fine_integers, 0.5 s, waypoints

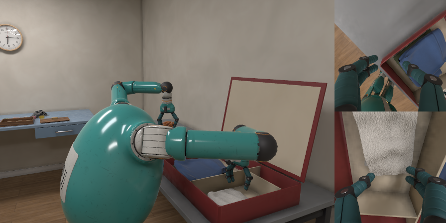R 494 -130 84, 0 0 -100, -16 99 0, 69, tips 0 -44 146, 12 43 146, -12 42 146. L 368 364 247, 7 5 -100, 75 -66 2, 54, tips 0 36 146, 12 -35 147, -12 -35 146. Base. Camera -228 -946 608, 40 90 -18, 91 -41 0
49438,-12968,8416,2464,-31315,30,6878,0,-4355,14561,1152,4251,14640,-1151,4215,14614,36842,36354,24707,-28457,-12802,-1304,5407,0,3624,14558,1152,-3490,14672,-1152,-3498,14635,0,0,0

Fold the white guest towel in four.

49593,-12967,3756,4146,-31085,21,6887,0,-4320,14562,1152,4257,14642,-1151,4179,14617,36845,36365,24704,-28458,-12804,-1305,5427,0,3610,14563,1152,-3494,14678,-1152,-3478,14643,6,-9,1
